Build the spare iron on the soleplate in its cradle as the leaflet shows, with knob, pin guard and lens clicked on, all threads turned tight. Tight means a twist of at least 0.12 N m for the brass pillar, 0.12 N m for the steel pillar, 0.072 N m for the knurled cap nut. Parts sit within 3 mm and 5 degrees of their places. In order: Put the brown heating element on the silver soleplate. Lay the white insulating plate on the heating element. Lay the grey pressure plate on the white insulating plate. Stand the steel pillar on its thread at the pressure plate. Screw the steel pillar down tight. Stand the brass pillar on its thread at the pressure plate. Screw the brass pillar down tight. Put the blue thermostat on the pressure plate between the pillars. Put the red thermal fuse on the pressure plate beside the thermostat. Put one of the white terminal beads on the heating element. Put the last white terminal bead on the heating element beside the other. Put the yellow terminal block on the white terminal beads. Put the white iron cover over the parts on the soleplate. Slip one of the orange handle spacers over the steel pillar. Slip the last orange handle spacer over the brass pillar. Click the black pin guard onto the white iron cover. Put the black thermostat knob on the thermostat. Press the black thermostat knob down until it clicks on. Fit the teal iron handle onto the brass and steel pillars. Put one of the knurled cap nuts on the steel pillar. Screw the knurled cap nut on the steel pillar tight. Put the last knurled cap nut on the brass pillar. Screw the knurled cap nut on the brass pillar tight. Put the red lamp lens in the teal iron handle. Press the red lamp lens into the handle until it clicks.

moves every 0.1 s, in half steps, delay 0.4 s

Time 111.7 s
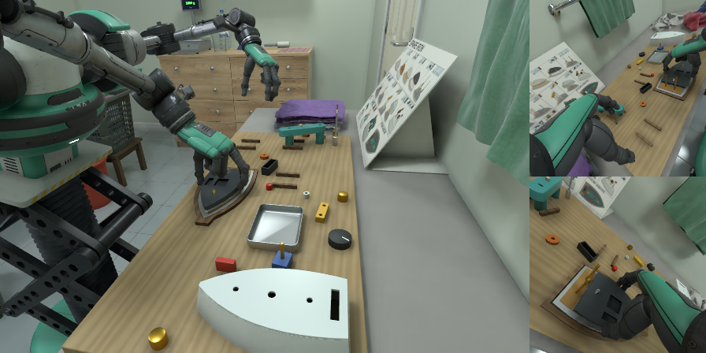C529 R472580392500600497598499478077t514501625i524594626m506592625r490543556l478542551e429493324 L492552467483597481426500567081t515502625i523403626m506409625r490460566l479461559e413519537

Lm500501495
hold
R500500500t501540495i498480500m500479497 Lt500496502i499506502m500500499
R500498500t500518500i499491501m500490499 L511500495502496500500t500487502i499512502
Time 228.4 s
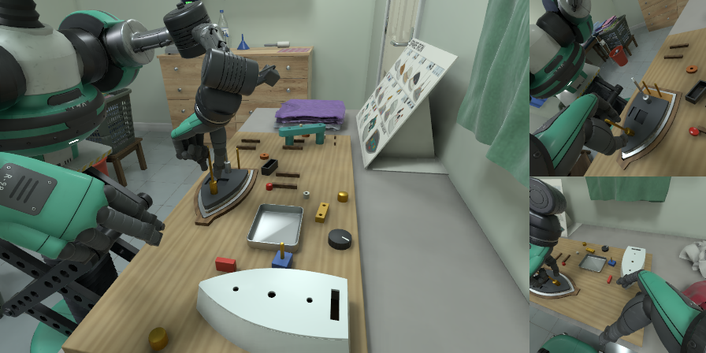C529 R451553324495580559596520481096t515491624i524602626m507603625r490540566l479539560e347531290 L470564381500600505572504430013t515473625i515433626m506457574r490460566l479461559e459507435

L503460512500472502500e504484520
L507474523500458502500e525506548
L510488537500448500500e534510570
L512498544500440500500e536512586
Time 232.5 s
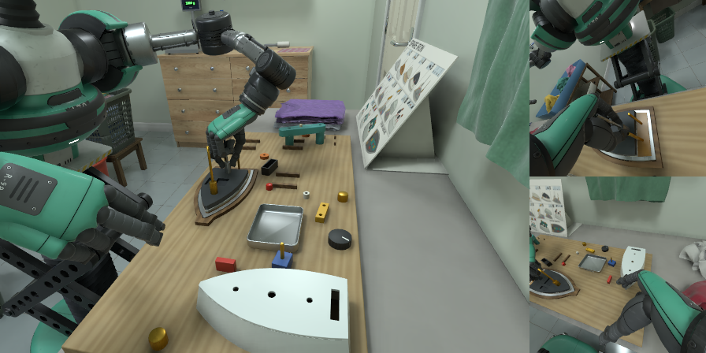C529 R451553324495580559596520481096t515491624i524602626m507603625r490540566l479539560e347531290 L475574402496600502598504519001t517465624i516442625m507456570r490460562l479460556e467513476

L499500504502530500500t500464482m500500497l500499498
L499500506502530500500
L499500506502530500500
L499500506500530500500t499465482m500499498r499499499l500499499e498492482
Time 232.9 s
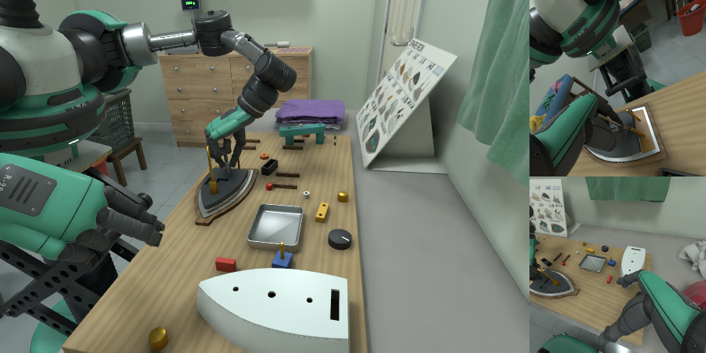C529 R451553324495580560596520481096t515491624i523602626m507603625r490540566l479539560e347531290 L475574402496600503600504497000t518464624i516442625m507456567r490460559l479460553e467512470

L499500506500530498500
L499500506502532498500
L501500506502530500500t498465482r500498500
L502500508502518500500
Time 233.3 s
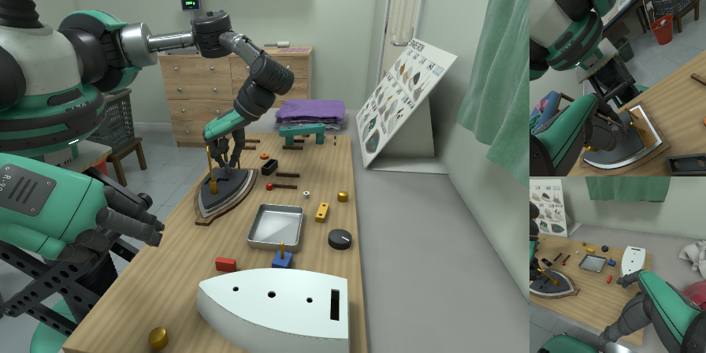C529 R451553324495580560596520481096t515491624i524602626m507603625r490540566l479539560e347531290 L475573402497600504597504476000t519464624i516442625m507456564r491459557l478459551e467513465

L502500508t496465482i508536478
hold
hold
L502498508t496481493i504520492
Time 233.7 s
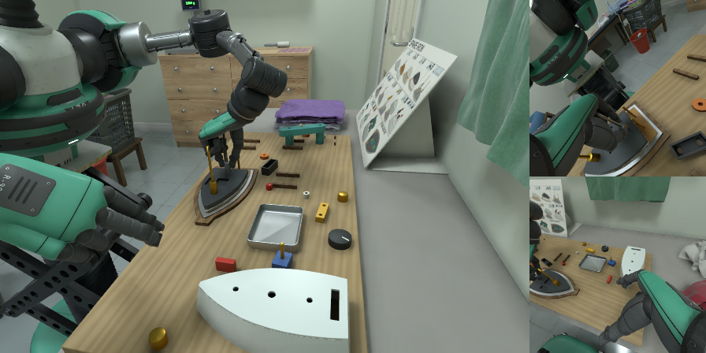C529 R451553324495580560596520481096t515491624i524602626m507603625r490540566l479539560e347531290 L475573402498600504589504455001t521464624i516442625m507455562r490458556l478458551e467512461

Lt500499500i500500501
Lt500501500i499499500
Lt501501499i498499499
Lt501501499i499499499
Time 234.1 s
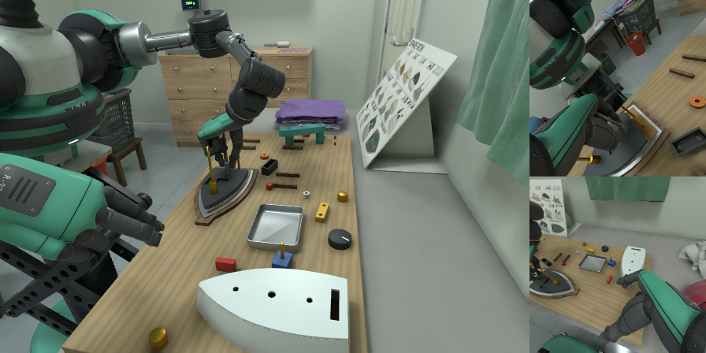C529 R451553324495580560596520481096t515491624i524602626m507603625r490540566l479539560e347531290 L475573402498600505588504453001t521464624i516442625m507455562r490457556l478458551e467512460

L500498500t501502499i500498499
Lt498506500i499493500m500501504r500502503l500502503
Lt496505501i499494500r500501503
Li499496500m500501508r500502507l501502506
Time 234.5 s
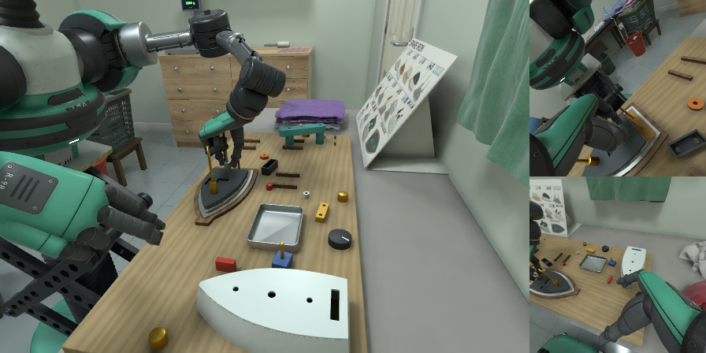C529 R451553324495580559596520481096t515491624i524602626m507603625r490540566l479539560e347531290 L475573403499600505588504453005t520467624i516440626m507455562r490457556l478458551e467512461

Lt497502500m500500504l500500504
L500496500t498501500r500500504l501500503
L500488500m499500502r500500502l500500502
L500474500r500500502
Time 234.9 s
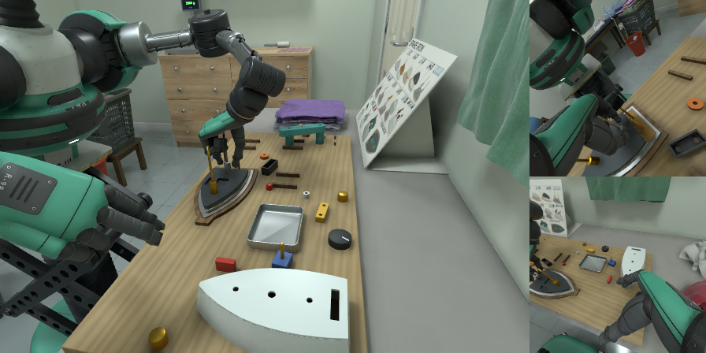C529 R451553324495580559596520481096t515491624i523602626m507603625r490540566l479539560e347531290 L475573403499600505588504453012t518472624i515434625m507456566r490458559l478460553e467512461

L498462500t499500500l500500502
L498452500m500500502e497476503
L500446500m500500502r500501501e496470499
L500446500m500500502l501501501e494472501
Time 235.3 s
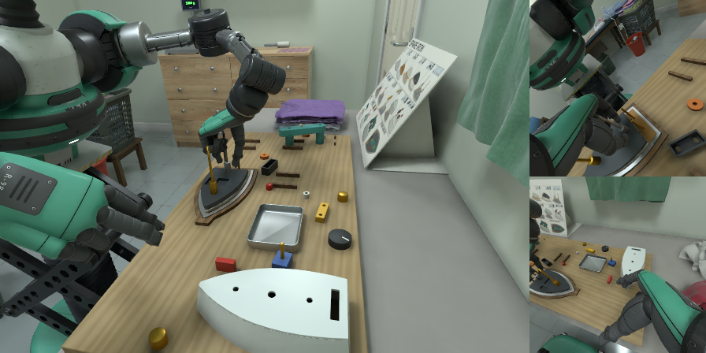C529 R451553324495580559596520481096t515491624i524602626m507603625r490540566l479539560e347531290 L475571403499600505588504453014t516473624i515433625m506456570r490459564l478460557e467511461

L500446500m500500502e496478499
L500446502e494476501
L502450498500494500500m500499502e494476499
L506458482500478500500e494482491
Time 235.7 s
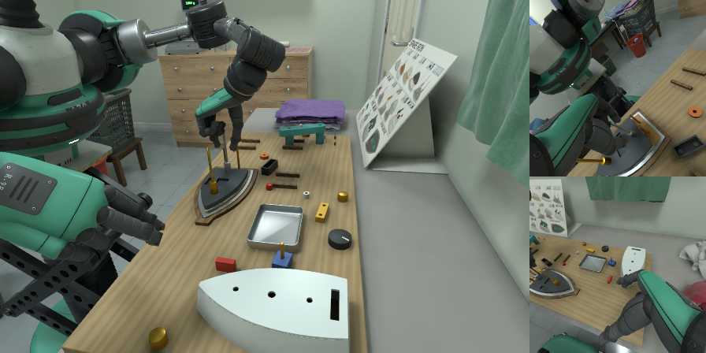C529 R451553324495580559596520481096t515491624i523602626m507603625r490540566l479539560e347531290 L475561403499600505588503453013t515473624i515433625m506457572r490460566l478460559e466507461

L513472466498462502500e496490480
L520494451498450502500
L522512442500442500500
L523522439500440500500
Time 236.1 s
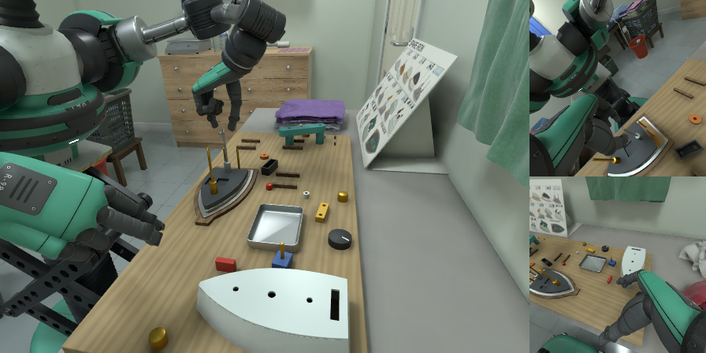C529 R451553324495580559596520481096t515491624i523602626m507603625r490540566l479539560e347531290 L475550402499600505590503456013t515473624i515433625m506457574r490460566l479461560e465501461

L524522441498438500500e502514481
L524522441498438500500e502524491
L522520444498438498500e506530501
L520520444498438498500e508534506
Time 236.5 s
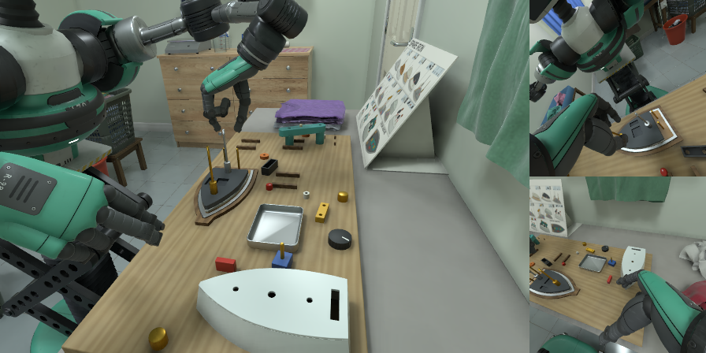C529 R451553324495580559596520481096t515491624i524602626m507603625r490540566l479539560e347531290 L479549391496600504600504493014t515473624i515433625m506456574r490460566l479461560e465502456

L523520446498438498500e505524511
L523520446496438501500e503514514
L521518446496438499500e503504516
L521520446498438498500e502502516
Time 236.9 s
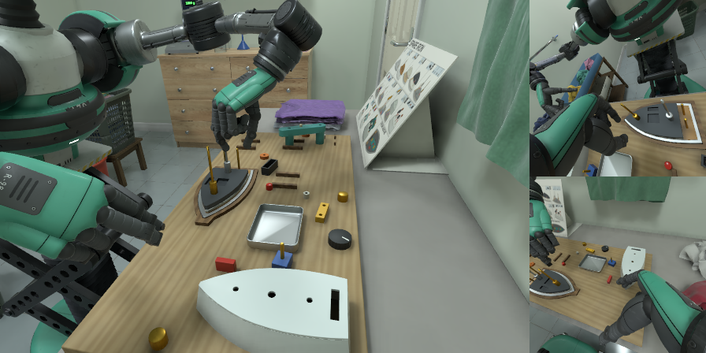C529 R451553324495580559596520481096t515491624i523602626m507603625r490540566l479539560e347531290 L484554379495600501592504538014t515473624i515433625m506456574r490460566l479461560e465507453

L521520446498436498500e502494510
L520520444498436498500
L520518444498438498500
L520520442498438498500
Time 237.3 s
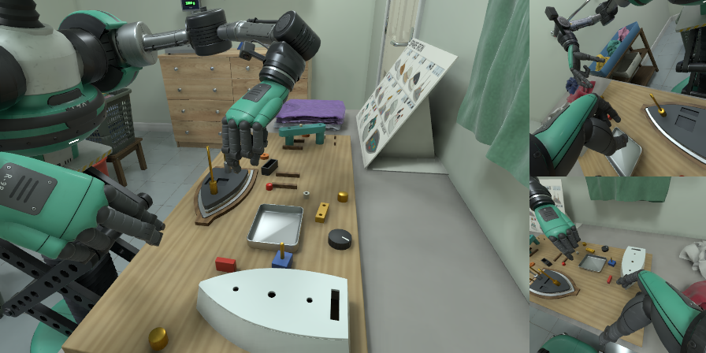C529 R451553324495580559596520481096t515491624i523602626m507603625r490540566l479539560e347531290 L489558367495600497566505575014t515473624i515433625m506456574r490460566l479461560e466510454

L521522440497438497500e490474476
L521522440499440496500e485468460
L519520440500442498500e480468445
L518518445498450498500e479478443
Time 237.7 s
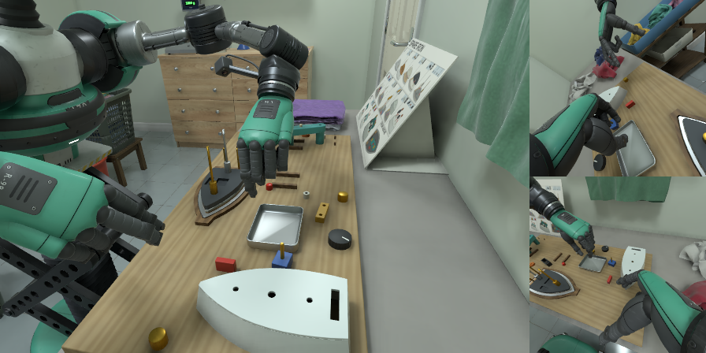C529 R451553324495580559596520481096t515491624i523602626m507603625r490540566l479539560e347531290 L493562356497600495531506595014t515473624i515433625m506456574r490460566l479461560e466509454

L518516451499458496500e480494449
L514514464499468496500e487506460
L510508473500478498500e487506470
L505504487500488498500e493504485
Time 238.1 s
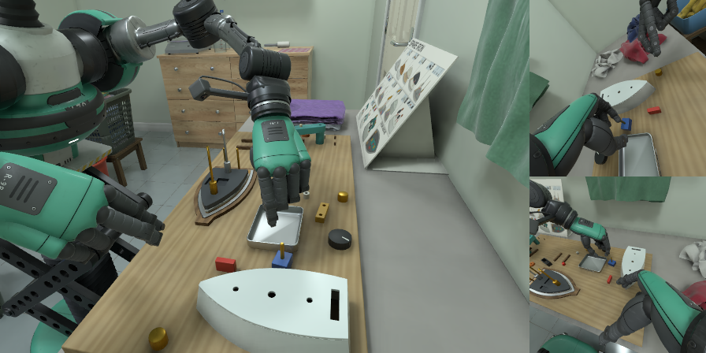C529 R451553324495580559596520481096t515491624i523602626m507603625r490540566l479539560e347531290 L498567342500600494482506598014t515473624i515433625m506456574r490460566l479461560e463504446

Le499502494
hold
hold
L500514502500502500500t500497500i500503500
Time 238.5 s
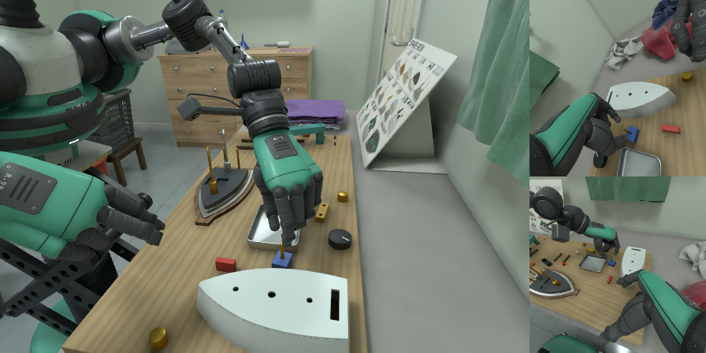C529 R451553324495580559596520481096t515491624i523602626m507603625r490540566l479539560e347531290 L501569335502600494462506592014t515473624i515433625m506456574r490460566l479461560e460504437

L501528504t501495499i501505499e509528504
L501530504500502500500t502480494i503519494m500500498r500499498l500500498e511534504
L502522502500502500500t500499500i500501500m500501500r500499500l500499500
L502512502t501488496i502511496m500500498r500499499l500500499
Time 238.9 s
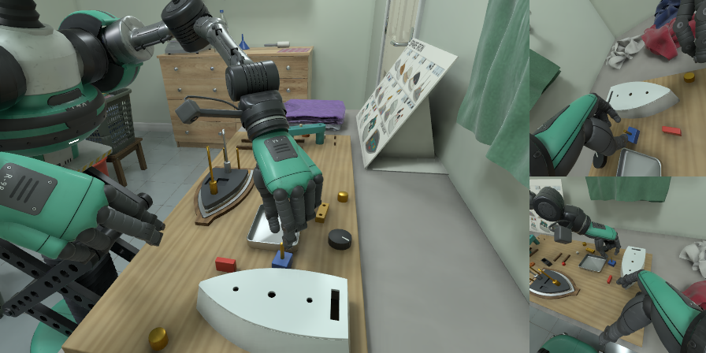C529 R451553324495580559596520481096t515491624i523602626m507603625r490540566l479539560e347531290 L502569335503600494462507592014t515473624i515433625m506456574r490460566l479461560e459504436

L498504500t501485494i502514494m500500497r500500497l500500497
Lm500500497r500500497l501500497
Lt500491497i501508497m500500497r500500497
Lt500499500i500501500m500500497r500500497l501499498
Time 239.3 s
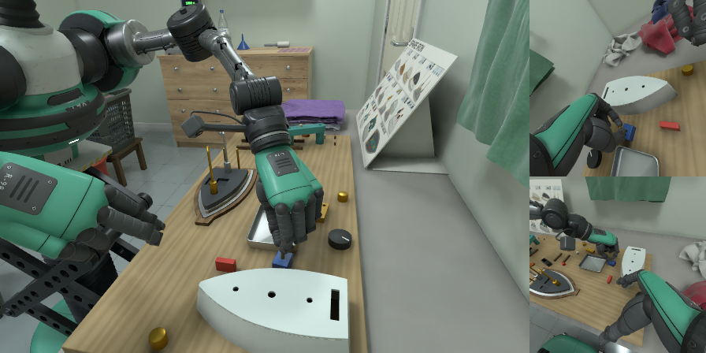C529 R451553324495580559596520481096t515491624i523602626m507603625r490540566l479539560e347531290 L502575335503600494463507593000t516464622i516442623m506457574r490459565l479461559e461510437

Lt500503502i499497502m500500497l500500498
L502498500500506500500t501503501m500500497r500500497l500500498
L504498501500518500500t501500501i500500501m500500497l500500498e505532503
L505500503500518500500t500498500r499499498
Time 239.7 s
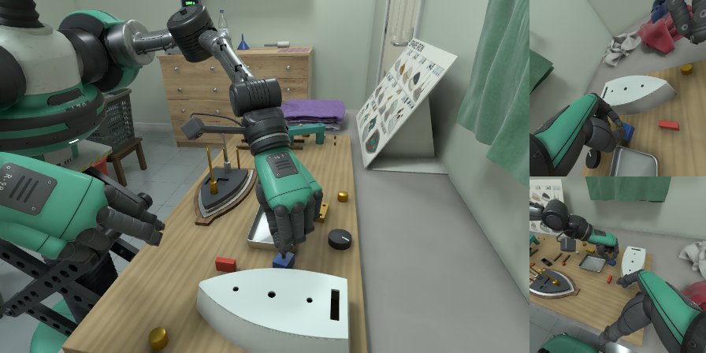C529 R451553324495580559596520481096t515491624i523602626m507603625r490540566l479539560e347531290 L502575335503600494463507593000t515460621i517446622m506456570r490459562l479461556e461510437

Lt500496499i500503499m500499498l500499499
L498500500500502500500t499502501i500499501m500500508r500500507l500501506
Lt500502501i500498501
Lt500498500i500502500m500501505r500500504l500501504
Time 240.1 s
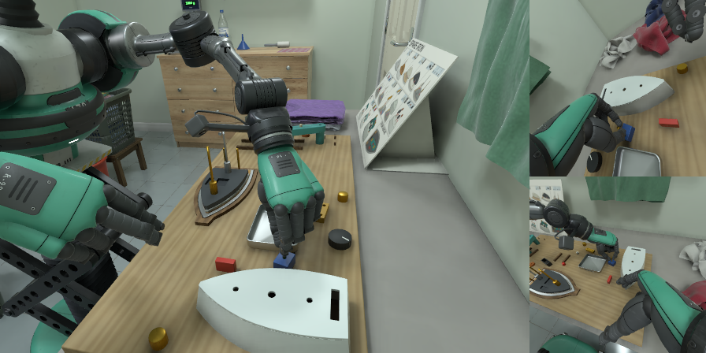C529 R451553324495580560596520481096t515491624i523602626m507603625r490540566l479539560e347531290 L502575335502600494470507595000t516463623i516444624m506456566r490460559l479460553e461513437

L500500500t500495499i500504499m500500497r500499498l500499498
L500498500t501493498i501506498m500500497r500500497l501499497e502508502
L500494500t499503501i499497501m500500503r500501502l500500502
Lt500500501i500499500m500500503r500501503l500501503
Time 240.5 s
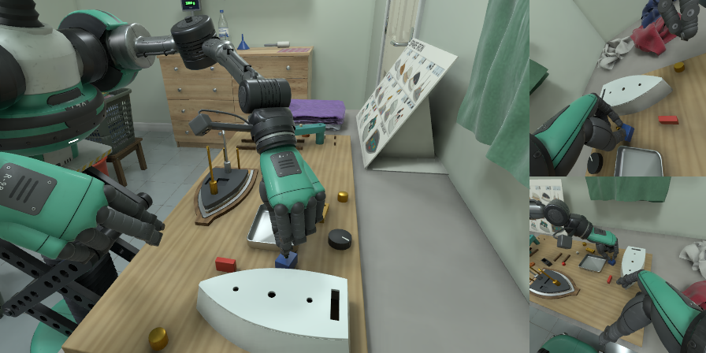C529 R451553324495580560596520481096t515491624i523602626m507603625r490540566l479539560e347531290 L502575335502600494472507596000t515463624i516443625m507456573r490460565l479461558e461515437

L500496500t500496499i500504499m499500500r499500500l500500501
Lt500499501i500500501m500500501r500500501l500500501
Lt500498501i500500502
Li500500501
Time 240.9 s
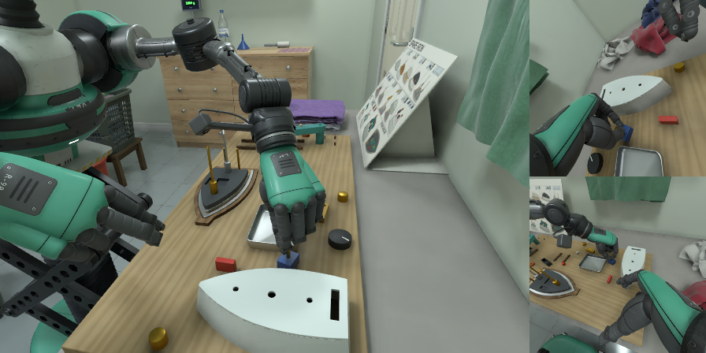C529 R451553324495580559596520481096t515491624i523602626m507603625r490540566l479539560e347531290 L502575335502600494472506596000t516460623i517446624m507456571r490460563l479460556e462516437

Lt500506500i500496500m500500501
Lt500511500i499491500
Li499491500
Li499494500
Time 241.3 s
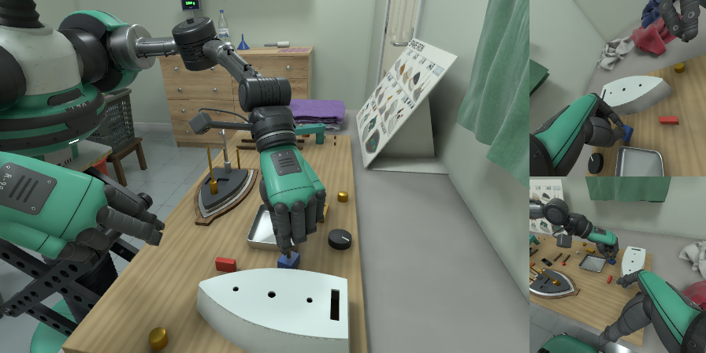C529 R451553324495580559596520481096t515491624i523602626m507603625r490540566l479539560e347531290 L502575335502600494472507596000t515459625i516445626m507457574r490460565l478461559e462515437

hold
hold
hold
L502500502500496500500
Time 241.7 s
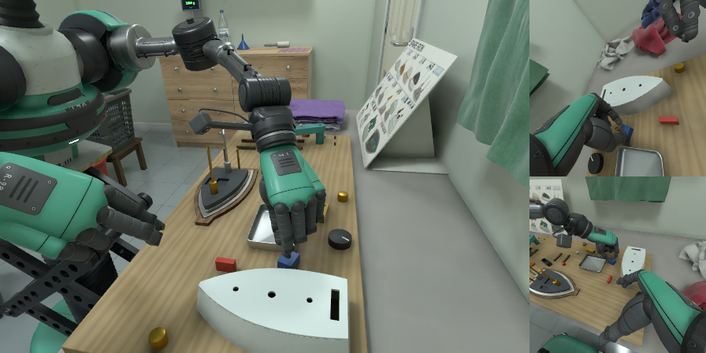C529 R451553324495580559596520481096t515491624i524602626m507603625r490540566l479539560e347531290 L502575335502600494472507596007t515469625i516438626m506457574r490460566l478461559e462515437

L506500501500492500500
L506500501500490500500e500504500
L504502501500490500500e502508502
L504502501500490500500e501506504
L506502501500492500500e500504500
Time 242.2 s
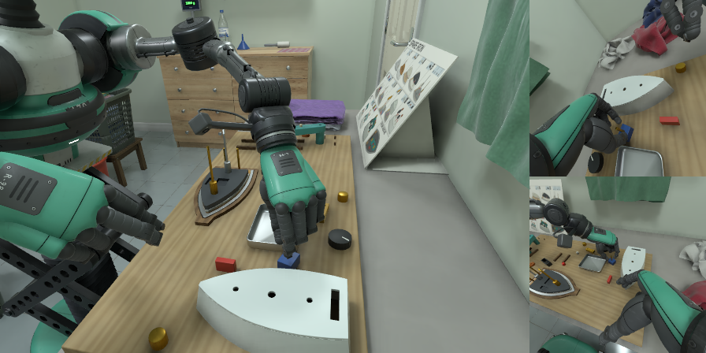C529 R451553324495580559596520481096t515491624i524602626m507603625r490540566l479539560e347531290 L503575335502600494470507595008t515470625i515437625m506457574r490460566l478461559e462515437

L504500501500494500500e500500498
L500500500
hold
hold
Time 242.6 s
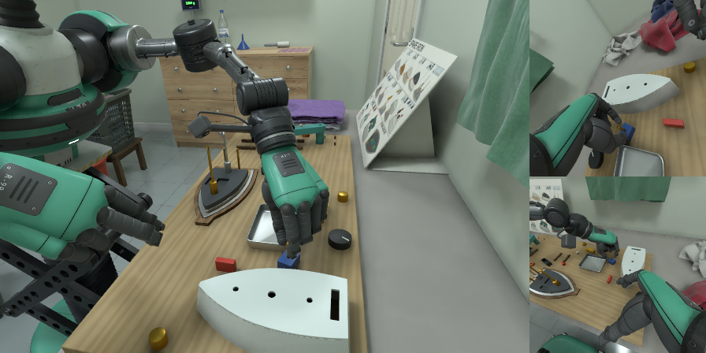C529 R451553324495580559596520481096t515491624i524602626m507603625r490540566l479539560e347531290 L504575335503600494464507593008t515470625i515437625m506457574r490460566l478461559e462516438

Lt500495500i500503500
Lt500494500i501505500
Lt500494500
Lt500494500i501505500
Lt500495500i500505500
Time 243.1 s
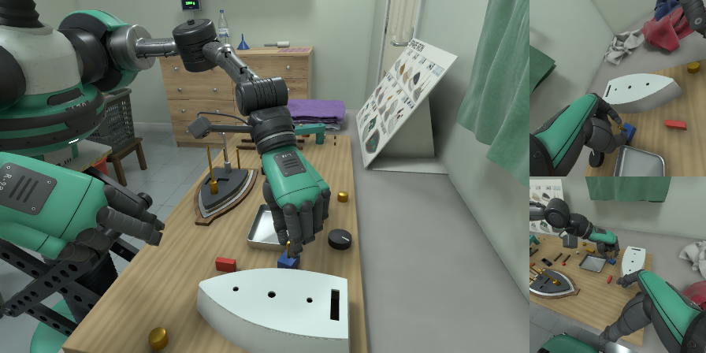C529 R451553324495580559596520481096t515491624i524602626m507603625r490540566l479539560e347531290 L504575335503600494462506592008t515470625i515437625m506457574r490460566l478461559e462516437

Lt500495500i500505500
Lt500497500i500503500
Lt500494498i501506498m500500499
Lt501488495i502511495m500500497r500500497l501500497
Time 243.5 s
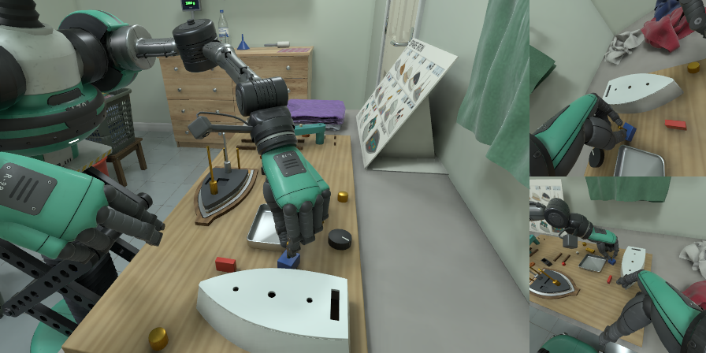C529 R451553324495580559596520481096t515491624i523602626m507603625r490540566l479539560e347531290 L504575335503600494462506592000t515464625i516442626m506457574r490460566l478461559e462516437

Lt501485494i502514494
Lm500500497r500500497
L500496500t502485495i503514495m500500497r500500497l501499497
L500494500m500500497r500500497
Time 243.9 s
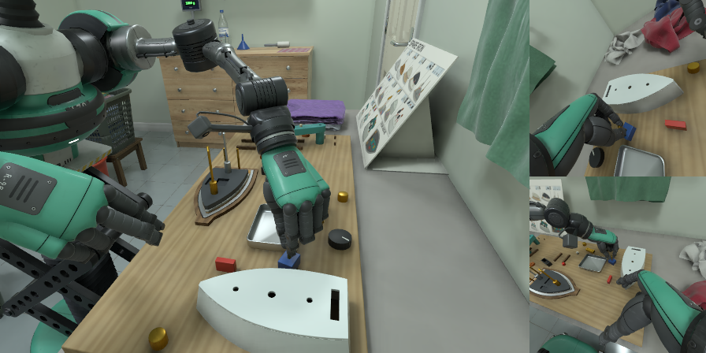C529 R451553324495580559596520481096t515491624i523602626m507603625r490540566l479539560e347531290 L504575335503600494462507592000t515461625i516444626m506457574r490460566l478461559e462516437

Lt502488496i502512496m500500497e502506502
Lt502493497i500508497m500500497r500500497l500500498
Lt502494498i500507497m500500497r500499498
Lm500500497l500499498
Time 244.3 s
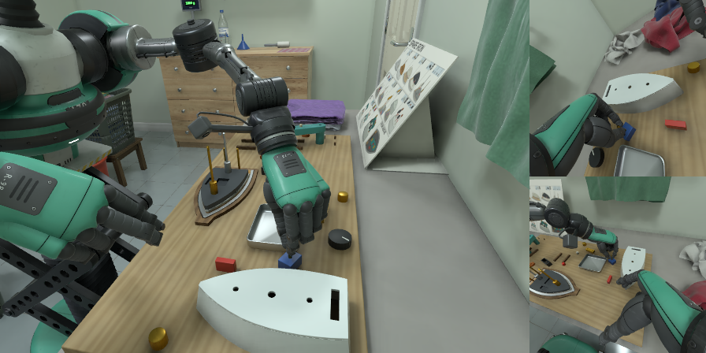C529 R451553324495580559596520481096t515491624i523602626m507603625r490540566l479539560e347531290 L504575335503600494462506592000t515460624i516445625m506456571r490460562l479461556e462516437

Lm500499498l500499499
Li500506498r499498499
hold
L500504502
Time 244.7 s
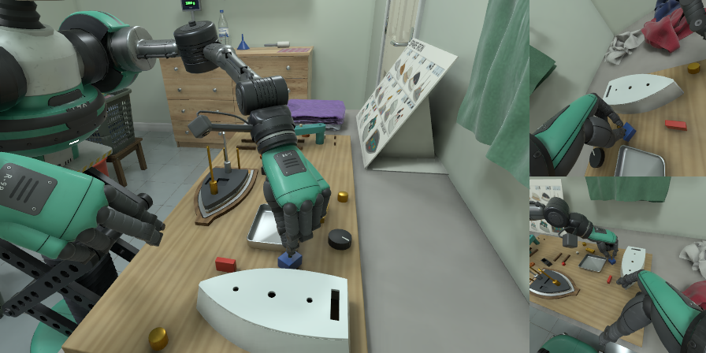C529 R451553324495580559596520480096t515491624i523602626m507603625r490540566l479539560e347531290 L504575335503600494462507592000t514461624i517445625m507456567r491460559l479460553e462517438

Le502512500
hold
L500498500
hold
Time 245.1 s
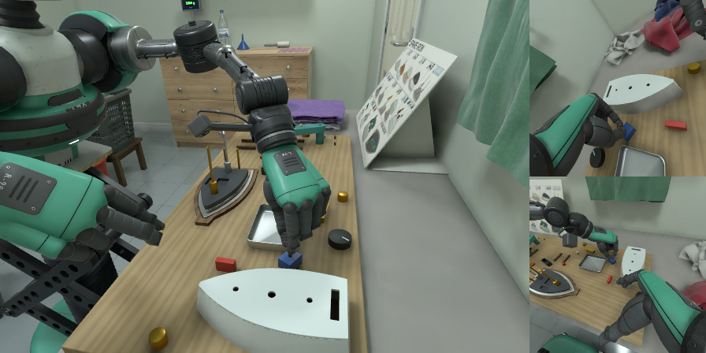C529 R451553324495580559596520481096t515491624i524602626m507603625r490540566l479539560e347531290 L504575335503600494462507592000t515461624i516445625m507455565r490458558l479459552e462517438

Lt502493498
Lt501497499i500503499
Lt500501500i500499500
hold
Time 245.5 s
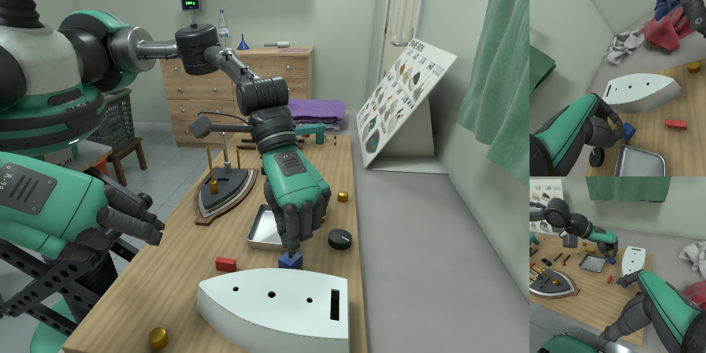C529 R451553324495580559596520481096t515491624i523602626m507603625r490540566l479539560e347531290 L504575335503600494462506592000t515461624i516444625m507455565r490458558l479459552e462518438

Lt500502500i500498500
Lt500502500i500498500
Lt500503500i499497500
Lt500506500i499495500m500500502r500500502l500501502
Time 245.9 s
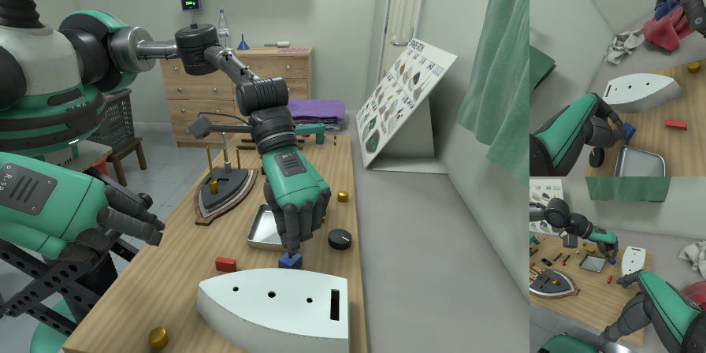C529 R451553324495580559596520481096t515491624i523602626m507603625r490540566l479539560e347531290 L504575335503600494462507592000t515461624i516444625m507455565r490458558l479459552e462518438

Li499496500r500500504
Lm500502505r500501504l500501505
Li500499500m500501504
L500500500500508500500t501500500r500500502l501501504
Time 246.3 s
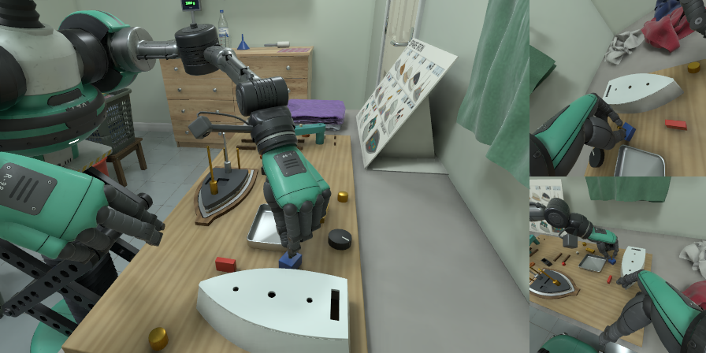C529 R451553324495580559596520481096t515491624i524602626m507603625r490540566l479539560e347531290 L504575335503600494462507592000t514463625i516442625m507455565r490458558l479459552e462518438

L500500500500520500500m500500502r500500502e499526496
L500500500500528500500m500500502r500500502l500500502
L500502502500530500500r500500502l500500501
L500500500500530500500m500500502r500500502l500500501
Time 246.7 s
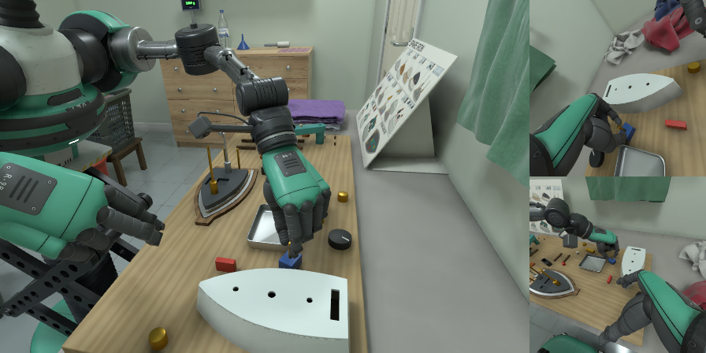C529 R451553324495580559596520481096t515491624i524602626m507603625r490540566l479539560e347531290 L504575335503600494462507592007t514469625i515438625m507457569r490459562l478460557e462518438

L500500500500530500500m499500502
L502498500502530500500m499500502r500501501
L502498500502530500500
L500500500500524500500
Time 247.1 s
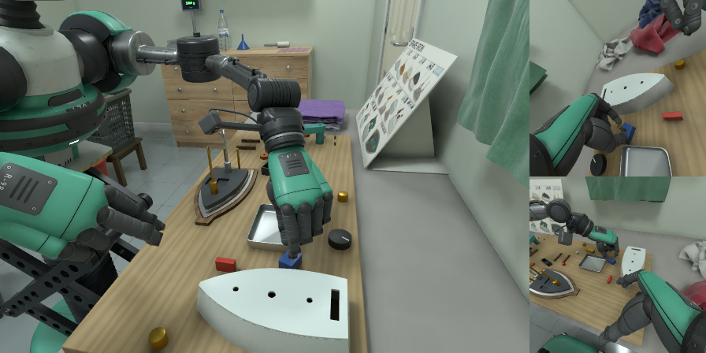C529 R451553324495580559596520480096t515491624i523602626m507603625r490540566l479539560e347531290 L505575335502600494476506597007t515469625i515438625m507457571r490459564l479461559e461524436

hold
hold
hold
hold
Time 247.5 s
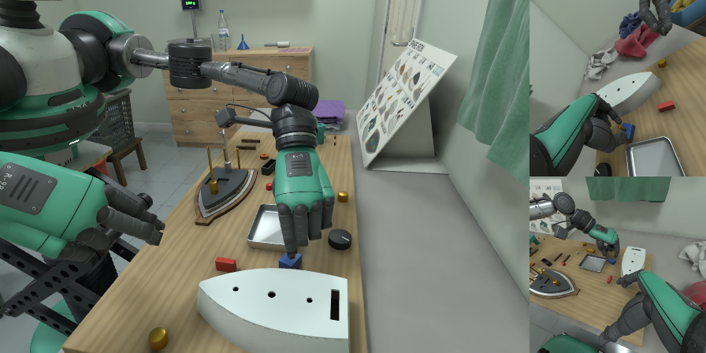C529 R451553324495580559596520480096t515491624i524602626m507603625r490540566l479539560e347531290 L505575335500600494499506600006t515469625i516438625m506457573r490459566l478461560e456525427

hold
hold
hold
L502498500500486498500
